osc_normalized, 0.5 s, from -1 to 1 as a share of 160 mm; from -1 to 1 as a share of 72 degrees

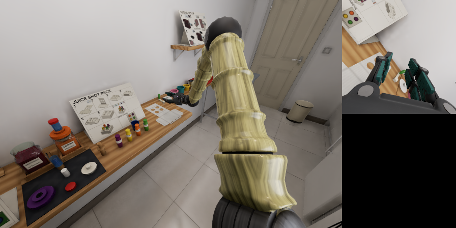R 852 -615 167, 95 23 -19, 30 -74 60, 43. Base. Head -39 34. Camera 119 -57 636, 64 -52 -56, -63 -78 0

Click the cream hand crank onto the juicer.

[0.278, -0.263, -0.285, 0.219, 0.086, -0.159, 0.23, 0.000, 0.000, 0.000, 0.000, 0.000]
